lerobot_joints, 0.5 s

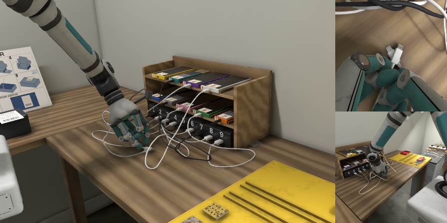R joints -25 22 120 134 -48 51, 527 68 22, 23 -48 -84, -97 -19 -16, 14, tips 0 -15 145, -21 7 90, 10 13 147, 14 0 115, 10 -10 116. Torso joints 549. Base. Camera 165 -793 459, 45 83 -34, 86 -50 -7
{"j1.pos": -24.7, "j2.pos": 21.6, "j3.pos": 119.9, "j4.pos": 134.1, "j5.pos": -48.1, "j6.pos": 50.7, "grip.pos": 9, "thumb_x.pos": 0.0, "thumb_y.pos": -14.6, "thumb_z.pos": 145.0, "index_x.pos": -20.7, "index_y.pos": 6.6, "index_z.pos": 90.3, "middle_x.pos": 9.7, "middle_y.pos": 13.4, "middle_z.pos": 146.5, "ring_x.pos": 14.0, "ring_y.pos": 0.3, "ring_z.pos": 115.3, "little_x.pos": 9.6, "little_y.pos": -10.2, "little_z.pos": 116.1, "t1.pos": 548.5, "forward.pos": 0.0, "left.pos": 0.0, "turn_left.pos": 0.0}

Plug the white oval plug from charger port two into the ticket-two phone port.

{"j1.pos": -24.6, "j2.pos": 24.4, "j3.pos": 117.9, "j4.pos": 134.3, "j5.pos": -49.8, "j6.pos": 49.8, "grip.pos": 7, "thumb_x.pos": 0.0, "thumb_y.pos": -11.3, "thumb_z.pos": 142.3, "index_x.pos": -20.1, "index_y.pos": 6.5, "index_z.pos": 92.7, "middle_x.pos": 9.1, "middle_y.pos": 12.7, "middle_z.pos": 146.4, "ring_x.pos": 13.1, "ring_y.pos": -3.7, "ring_z.pos": 111.3, "little_x.pos": 11.8, "little_y.pos": -5.9, "little_z.pos": 111.7, "t1.pos": 548.5, "forward.pos": 0.0, "left.pos": 0.0, "turn_left.pos": 0.0}
